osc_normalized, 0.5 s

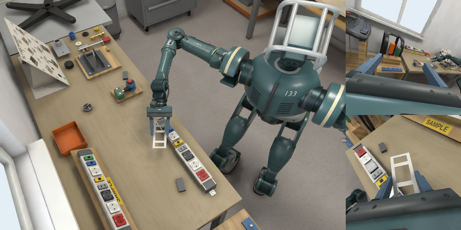R 435 -360 849, 60 40 -69, 54 -84 -1, 58. L 352 438 1037, 71 -70 -7, -69 -71 15, 110. Base. Camera 993 107 1893, -51 -36 -78, -56 83 -2

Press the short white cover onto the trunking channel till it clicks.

[-0.201, 0.101, -0.061, -0.008, -0.008, 0.573, 0.06, 0.000, 0.000, 0.000, 0.000, 0.000, 0.000, -1.00, 0.000, 0.000, 0.000]
